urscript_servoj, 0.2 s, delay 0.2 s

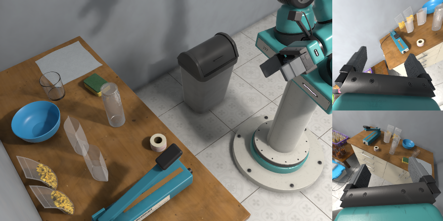R joints 8 -6 125 87 29 37, 469 -244 1184, 81 51 -29, 59 -73 34, 94. L joints -16 2 128 44 -32 85, 537 252 1182, 96 2 -27, -16 -76 -63, 94. Camera 1028 661 1761, -25 -57 -78, -89 45 -4
servoj([0.1337, -0.1032, 2.1890, 1.5251, 0.5019, 0.6437]) # right
rq_move(0) # right
servoj([-0.2712, 0.0291, 2.2342, 0.7645, -0.5568, 1.4787]) # left
rq_move(0) # left

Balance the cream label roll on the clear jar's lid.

servoj([-0.2852, 0.2174, 2.1242, 0.8841, -0.5317, 1.5076]) # left
rq_move(27) # left
